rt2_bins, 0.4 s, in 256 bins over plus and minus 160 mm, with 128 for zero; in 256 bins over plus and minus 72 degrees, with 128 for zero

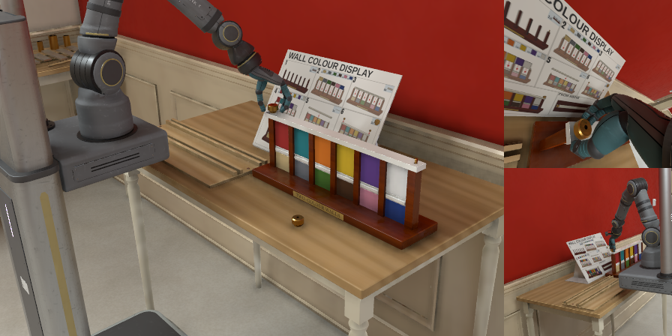R 420 -216 967, -1 -1 -100, 72 -70 -1, 36, tips 12 15 105, 20 64 106, 5 64 106. Base. Camera -530 -1346 1461, 56 72 -41, 78 -63 -5

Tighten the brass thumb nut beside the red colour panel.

0 127 128 129 129 128 156 142 128 128 128 128 128 128 128 128 128 128 128 128
